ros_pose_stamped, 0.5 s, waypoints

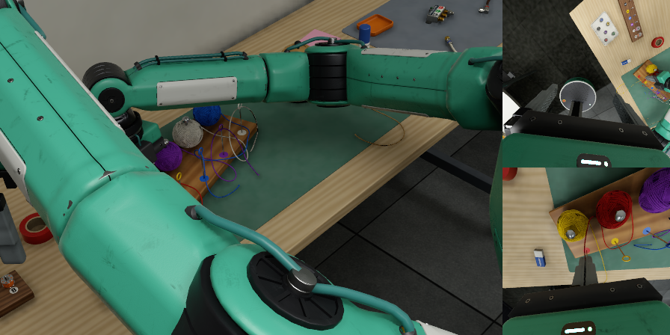R 631 -414 893, -17 13 -98, -60 -80 0, 1. L 649 -17 1258, 0 0 -100, 0 -100 0, 110. Camera 395 514 1763, 4 -75 -66, -100 -1 -5
right_pose: {position: {x: 0.6307, y: -0.4143, z: 0.8930}, orientation: {x: -0.942, y: 0.317, z: 0.101, w: 0.035}}
right_gripper: {position: 0.0009}
left_pose: {position: {x: 0.6493, y: -0.0169, z: 1.2585}, orientation: {x: -1.000, y: 0.000, z: 0.001, w: 0.001}}
left_gripper: {position: 0.1100}

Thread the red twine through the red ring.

right_pose: {position: {x: 0.6282, y: -0.4127, z: 0.8936}, orientation: {x: -0.947, y: 0.305, z: 0.099, w: 0.031}}
right_gripper: {position: 0.0030}
left_pose: {position: {x: 0.6494, y: -0.0170, z: 1.2583}, orientation: {x: -1.000, y: 0.000, z: 0.002, w: 0.001}}
